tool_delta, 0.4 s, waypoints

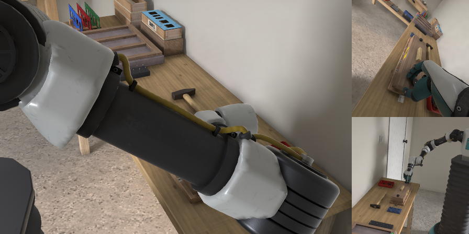R 73 621 720, 0 100 0, -32 0 95, 29, tips 17 25 124, 24 69 125, 7 71 126, -10 40 66, -21 39 60. Base. Camera 1504, 1 55 83, 100 -1 0

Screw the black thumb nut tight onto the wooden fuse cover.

R457509501500500500499t498499500i500500500m500497498r500500500l500500500 B500500500
